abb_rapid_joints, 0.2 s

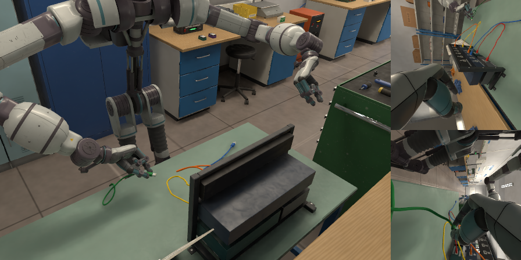R joints 59 80 -100 120 -16 23 -3, 396 -220 878, 64 47 -61, -53 85 9, 0, tips 21 43 153, 25 72 155, 9 56 79. L joints 24 68 -12 108 100 -46 -94, 668 402 1124, 76 -2 -64, -1 100 -5, 13, tips 21 -35 153, 23 -81 155, 8 -54 93. Torso joints 564. Base. Camera 1205 -675 1710, -63 54 -57, 63 78 4
T_ROB_R: MoveAbsJ [59.3,79.7,-100.4,120.5,-16.0,23.0,-3.2], vmax, fine, tool0;
T_ROB_R: g_MoveTo 0.1;
T_ROB_R: Set_thumb [20.9,43.2,152.6];
T_ROB_R: Set_index [24.7,71.7,155.2];
T_ROB_R: Set_middle [8.9,55.7,78.5];
T_ROB_L: MoveAbsJ [24.3,67.8,-12.3,107.8,100.0,-46.3,-94.0], vmax, fine, tool0;
T_ROB_L: g_MoveTo 12.8;
T_ROB_L: Set_thumb [21.4,-34.8,153.2];
T_ROB_L: Set_index [23.4,-81.4,154.8];
T_ROB_L: Set_middle [8.3,-54.5,92.6];
Set_torso [563.6];
Set_base [0.0,0.0,0.0];

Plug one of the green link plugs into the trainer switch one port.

T_ROB_R: MoveAbsJ [51.7,79.9,-94.8,124.7,-4.9,13.2,-12.6], vmax, fine, tool0;
T_ROB_R: g_MoveTo 0.0;
T_ROB_R: Set_thumb [22.9,57.6,147.9];
T_ROB_R: Set_index [27.1,55.7,149.3];
T_ROB_R: Set_middle [8.9,54.8,78.6];
T_ROB_L: MoveAbsJ [24.4,67.8,-12.4,107.8,99.9,-46.3,-93.8], vmax, fine, tool0;
T_ROB_L: g_MoveTo 12.6;
T_ROB_L: Set_thumb [21.8,-34.1,153.0];
T_ROB_L: Set_index [23.6,-81.6,155.1];
T_ROB_L: Set_middle [8.3,-54.6,92.7];
Set_base [-0.1,0.0,0.0];
